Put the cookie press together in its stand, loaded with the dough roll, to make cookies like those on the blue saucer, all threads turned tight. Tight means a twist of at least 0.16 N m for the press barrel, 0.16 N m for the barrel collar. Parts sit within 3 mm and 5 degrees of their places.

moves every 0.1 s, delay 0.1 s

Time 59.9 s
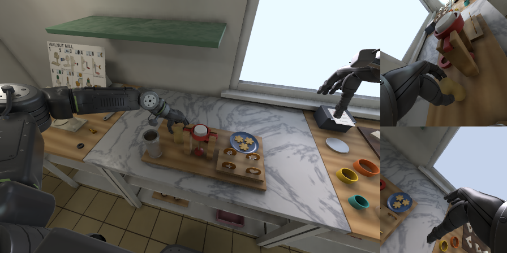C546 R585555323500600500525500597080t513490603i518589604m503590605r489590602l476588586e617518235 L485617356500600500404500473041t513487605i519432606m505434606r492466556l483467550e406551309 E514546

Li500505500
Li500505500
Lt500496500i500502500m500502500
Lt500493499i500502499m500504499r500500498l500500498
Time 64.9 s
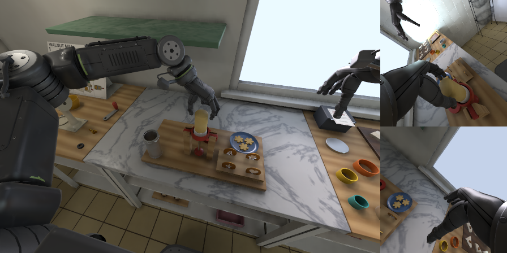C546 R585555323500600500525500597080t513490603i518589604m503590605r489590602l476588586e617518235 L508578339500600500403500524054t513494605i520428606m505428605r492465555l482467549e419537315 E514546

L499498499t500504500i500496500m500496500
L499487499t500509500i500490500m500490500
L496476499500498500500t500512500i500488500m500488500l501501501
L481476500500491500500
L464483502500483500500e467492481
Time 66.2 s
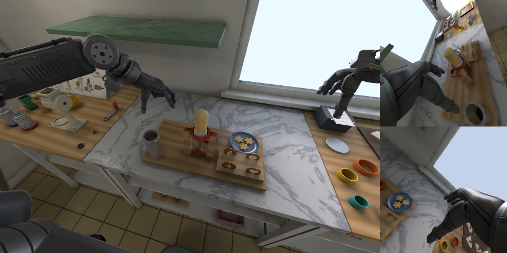C546 R585555323500600500525500597080t513490603i518589604m503590605r489590602l476588586e617518235 L473574341501600500406501467079t513507604i520415606m506415605r492466555l482468551e388540291 E514546

L480529501500491501500
L489532500500495500500
L496534499
L499534498
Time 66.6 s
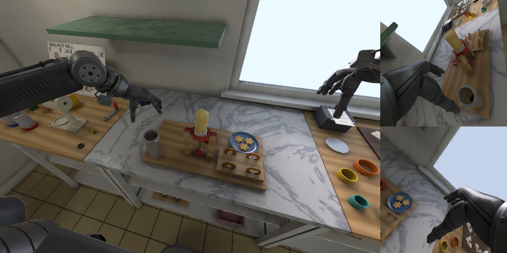C546 R585555323500600500525500597080t513490603i518589604m503590605r489590602l476588586e617518235 L462584342501600500414500449079t513507604i520415606m506415605r492466555l482468551e383546285 E514546

L500532498
L500528499
L500518499
hold
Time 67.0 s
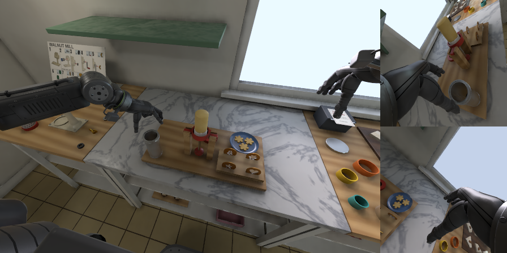C546 R585555323500600500525500597080t513490603i518589604m503590605r489590602l476588586e617518235 L461596342501600500414500449079t513507604i520415606m506415605r492466555l482468551e382549285 E514546

hold
hold
L500508494500500501500t500497500i500501500m500502500
L500517491t500495500i500503500m500504500e499500498
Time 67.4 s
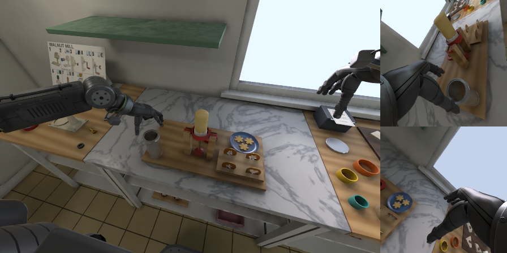C546 R585555323500600500525500597080t513490603i518589604m503590605r489590602l476588586e617518235 L461598342501600500414500449079t513507604i520415606m506415605r492466555l482468551e382549285 E514546

L500522491m500504500
L500521495t499499500i500502500m499500500
L499514497t500493501i500502500m500503500l500500499
Lt499500500m500501500
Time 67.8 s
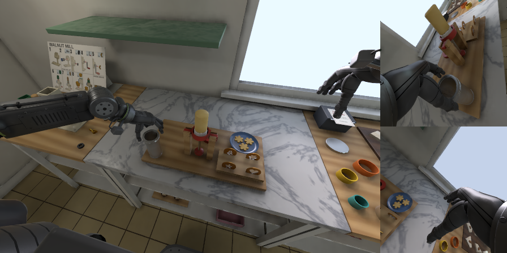C546 R585555323500600500525500597080t513490603i518589604m503590605r489590602l476588586e617518235 L461605340500600500414500449071t513502605i520418606m505418605r492466555l482468550e382550284 E514546

L500501499t500501500
Lt500500499i500501500m500502500
Lt500497500i500503500m500505500
Lt500496500
Lt500495500i500503500m500505500
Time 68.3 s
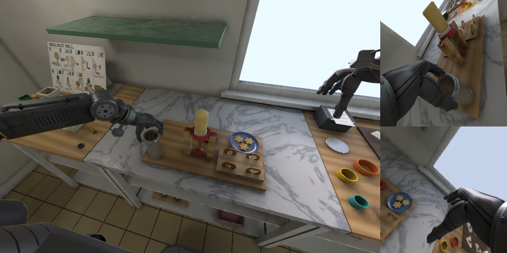C546 R585555323500600500525500597080t513490603i518589604m503590605r489590602l476588586e617518235 L461606340500600500414500449067t513500605i520420606m505421605r492466555l482468550e382550284 E514546

Li500503500m500505500
Lt500496500i500503500m500505500
Lt500501500i500503500m500499500
Li500503500m500499500
Li500503500
Lt500495500i500499500m500502500
Lt500486500i500503500m500507499r500500498l500499499
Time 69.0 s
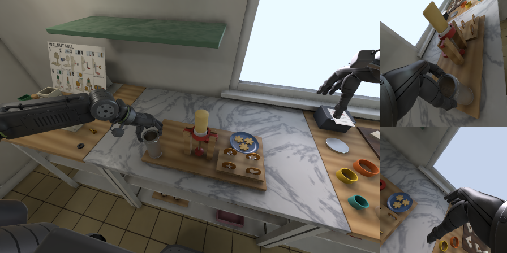C546 R585555323500600500525500597080t513490603i518589604m503590605r489590602l476588586e617518235 L461606340500600500414500449059t513497605i520426606m505425606r492466555l482468550e382550284 E514546

Lt501477498i499508500m500511498l500500498
Lt501477498i499511500m500512498r500500497
L500500499t501477497i499513499m500513498l501500498
Lr500500498l501499498
Li499512499m500513498r500500498
Lr500500498l500500498
hold
Lr500500498l500500498
hold
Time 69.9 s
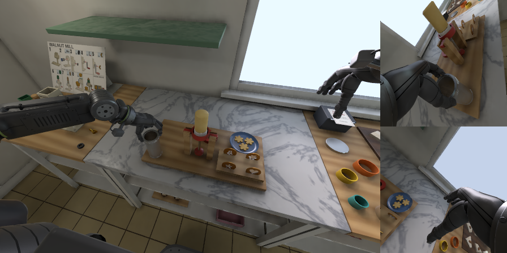C546 R585555323500600500525500597080t513490603i518589604m503590605r489590602l476588586e617518235 L461607340500600500414500449055t513494605i520427605m505427605r492466549l482467544e382550285 E514546

hold
L500489499500497500500r499499498l500499499
L500476499500494500500
L500459499500491500500
L500446499501488500500
